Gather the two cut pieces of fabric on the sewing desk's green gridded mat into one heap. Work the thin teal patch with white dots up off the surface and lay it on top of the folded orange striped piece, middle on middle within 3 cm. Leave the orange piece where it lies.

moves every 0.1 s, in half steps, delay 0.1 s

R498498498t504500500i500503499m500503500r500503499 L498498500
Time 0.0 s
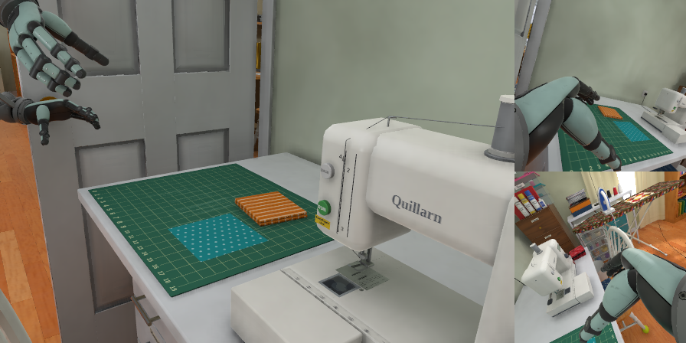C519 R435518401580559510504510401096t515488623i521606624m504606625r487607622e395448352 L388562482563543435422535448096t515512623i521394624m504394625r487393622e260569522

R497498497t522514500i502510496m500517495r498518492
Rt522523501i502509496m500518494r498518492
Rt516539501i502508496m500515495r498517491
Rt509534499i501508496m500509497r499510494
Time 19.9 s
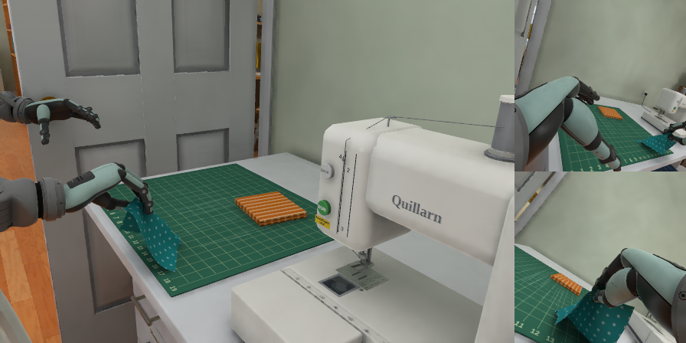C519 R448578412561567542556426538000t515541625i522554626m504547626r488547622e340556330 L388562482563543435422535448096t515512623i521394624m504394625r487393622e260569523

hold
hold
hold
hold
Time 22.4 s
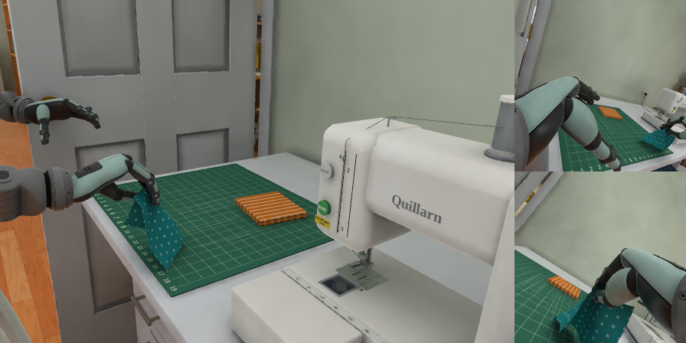C519 R452574415562567541556426537000t515541625i522554626m504547626r488547622e344555330 L388562482563543435422535448096t515512623i521394624m504394625r487393622e260569523

R571458559500506502500e622484541
R575464561500506502500
R576470564500506500500
R576474566498506500500
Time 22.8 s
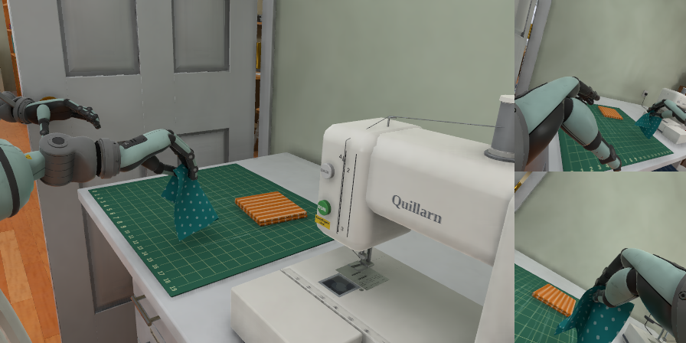C519 R468566428563568538559427534000t515542625i522554626m504547626r488547622e364552336 L388562482563543435422535448096t515512623i521394624m504394625r487393622e260569523

R575482568500504502500
R577484568500504502500
R577488568500506500500
R577490568500506500500
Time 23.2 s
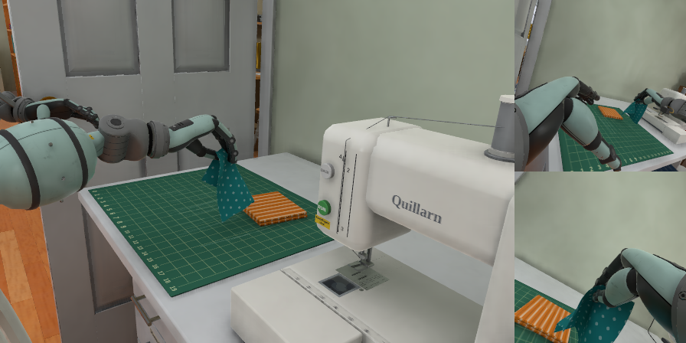C519 R486562441564569535561427533000t515542625i522554626m504547626r488547622e381551352 L388562482563543435422535448096t515512623i521394624m504394625r487393622e260569523

R577494570500504500500
R577498570500504500500e560476626
R577502570500506502500e554470637
R574502565500506500500e543464647
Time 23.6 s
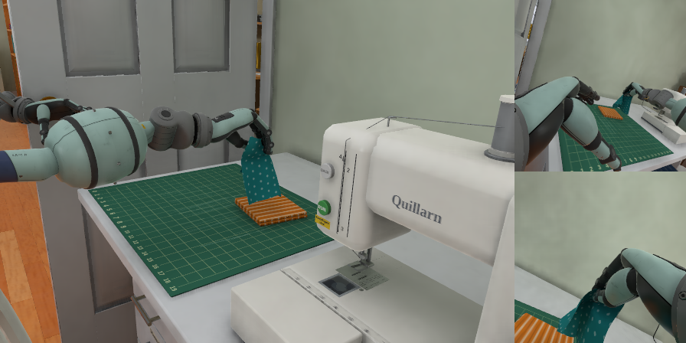C519 R503562455565569532562428530000t515542625i522554626m504547626r488547622e393549372 L388562482563543435422535448096t515512623i521394624m504394625r487393622e260569522

R561504556500504500500e532460644
R549504546498504500500e523454638
R532504530500504500500e513458618
R513502515500502498500e506468585
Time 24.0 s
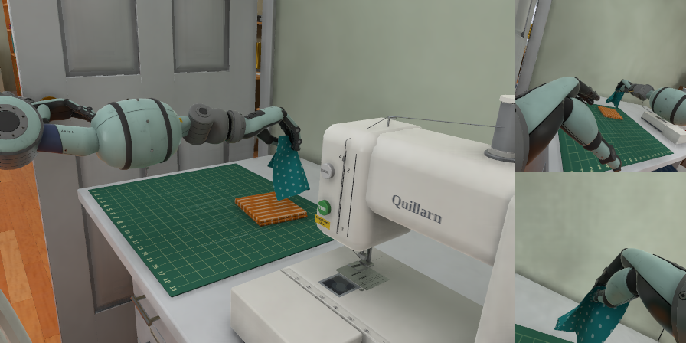C519 R518563466566570529564428528000t515542625i522554626m504547626r488547622e400543396 L388562482563543435422535448096t515512623i521394624m504394625r487393622e260569522

R501500506500502498500
R506490491500504498500
R513486478499508496500
R505492487
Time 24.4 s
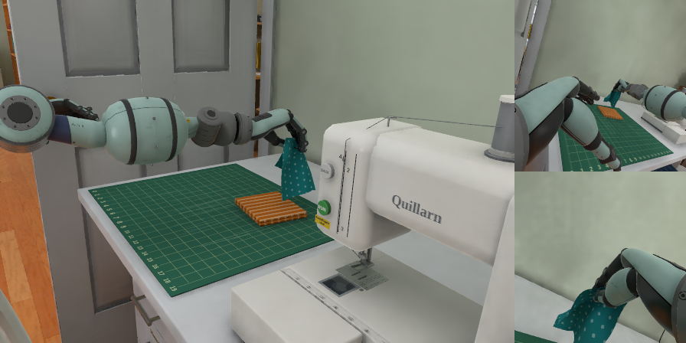C519 R522564467567569528564427527000t515542625i522554626m504547626r488547622e400540405 L388562482563543435422535448096t515512623i521394624m504394625r487393622e260569523

R481508510500500502500
R470508506
R468504489500498502500
R466508478499498504500
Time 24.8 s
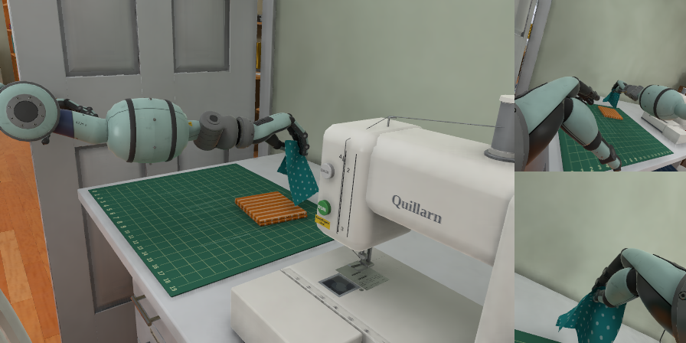C519 R521568470567569527564428527000t515542625i522554626m504547626r488547622e399538413 L388562482563543435422535448096t515512623i521394624m504394625r487393622e260569523

R461520473499500504500
R453536473499500506500
R449546472497500505500
R451544473497500505500
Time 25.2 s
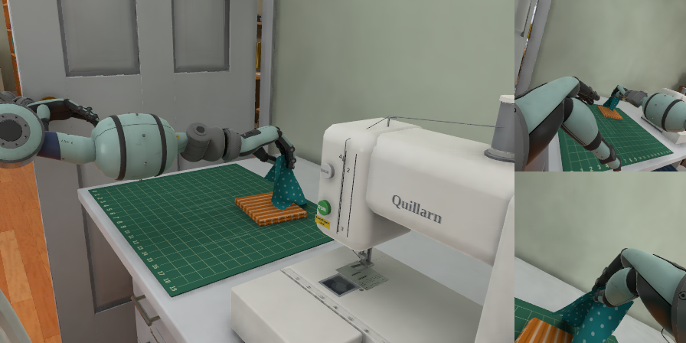C519 R513575467564572527567431528000t515542625i522554626m504547626r488547622e396546403 L388562482563543435422535448096t515512623i521394624m504394625r487393622e260569523

R453546473499500506500e480522487
R454544476499500504500e481520492
R460540477497500503500e482518500
R465534482497500503500e484514509
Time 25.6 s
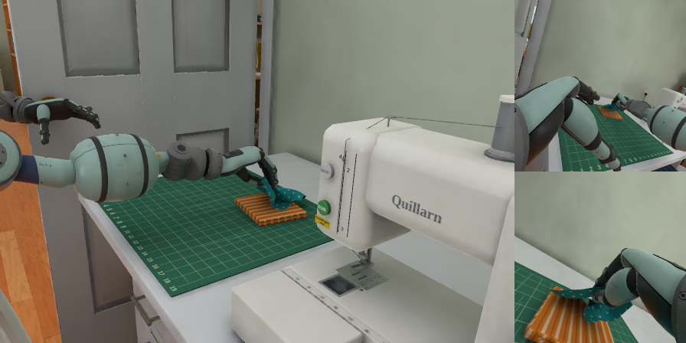C519 R504586463561575526569434530000t515542625i522554626m504547626r488547622e390554395 L388562482563543435422535448096t515512623i521394624m504394625r487393622e260569523

R472526486499500504500e489508512
R478518489e494502517
hold
R493498494
